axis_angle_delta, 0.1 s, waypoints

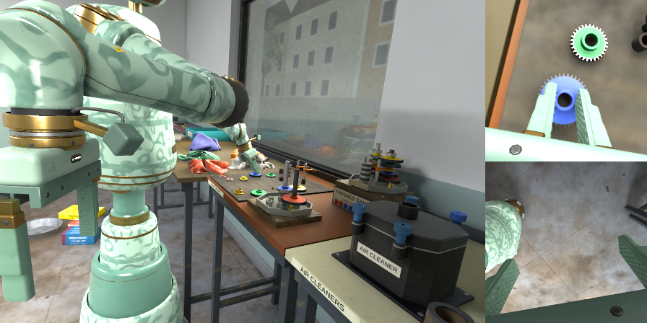R 141 -580 165, 0 0 -100, 0 -100 0, 110. L 455 357 31, 46 18 -87, 37 -93 0, 22. Base. Camera 322 -858 338, 5 98 -21, 100 -4 6

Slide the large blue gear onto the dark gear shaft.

right position: 0.0 0.0 0.0
left position: 0.3 -1.4 4.5; rotation: 0.04 0.99 0.14 0.4; gripper: 0.0
base: 0.0 0.0 -0.1
